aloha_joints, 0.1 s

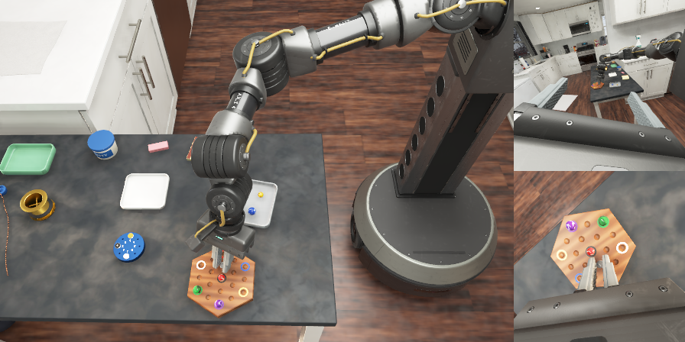R joints 36 76 -33 73 -70 -17 -78, 468 -711 32, 30 -15 -94, -44 -90 0, 13. L joints 65 34 -32 118 -52 21 -117, 459 36 413, -7 -99 -7, -91 10 -41, 110. Torso joints 713. Camera 799 -595 875, -56 -5 -83, -3 100 -4
[1.131, 0.592, -0.555, 2.054, -0.905, 0.367, -2.035, 1.00, 0.624, 1.331, -0.582, 1.276, -1.227, -0.292, -1.354, 0.11, 0.713]

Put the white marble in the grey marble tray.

[1.131, 0.592, -0.555, 2.054, -0.905, 0.367, -2.035, 1.00, 0.623, 1.334, -0.580, 1.281, -1.229, -0.291, -1.350, 0.00, 0.713]
